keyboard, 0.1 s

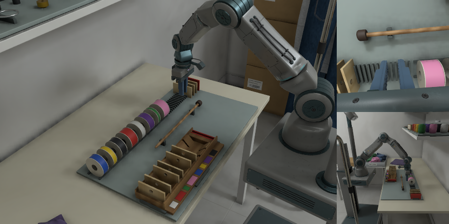R 48 776 1278, 0 100 -1, -52 0 -85, 17. Base. Camera 897, -1 57 82, 100 2 0

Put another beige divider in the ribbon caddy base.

> f1 w24
